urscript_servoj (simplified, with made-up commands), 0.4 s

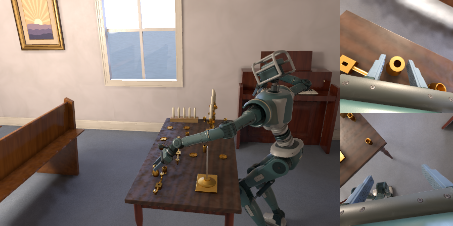R joints 74 109 -44 133 -76 87 29, 308 -397 281, 41 0 -91, 1 -100 0, 110. L joints 78 89 -101 68 -113 30 45, 430 768 67, 50 50 -71, 71 -71 0, 49. Torso joints 296. Base. Camera -578 1775 930, 62 -71 -34, -76 -65 -3
right: servoj([1.2872, 1.9004, -0.7622, 2.3294, -1.3303, 1.5135, 0.5046])
right: rq_move(0)
left: servoj([1.3578, 1.5488, -1.7611, 1.1839, -1.9798, 0.5228, 0.7875])
left: rq_move(142)
set_torso([0.296])
set_base([0.000, 0.000, 0.0000])

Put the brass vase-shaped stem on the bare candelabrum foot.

left: servoj([1.3571, 1.5478, -1.7597, 1.1858, -1.9899, 0.5274, 0.8028])
left: rq_move(255)
set_base([0.000, 0.000, 0.0003])
